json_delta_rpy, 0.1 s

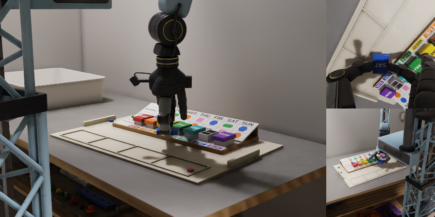R 473 -34 871, 8 4 -100, 88 48 9, 33, tips 0 -30 158, 30 111 168, 0 27 160, -30 111 167. Camera -504 -773 1199, 77 60 -22, 61 -79 0

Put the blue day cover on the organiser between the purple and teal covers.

{"arm": {"position": {"x": 19.3, "y": -9.7, "z": 1.5}, "rotation": {"roll": 0.0, "pitch": 0.0, "yaw": 9.2}, "grip": 0.12}}
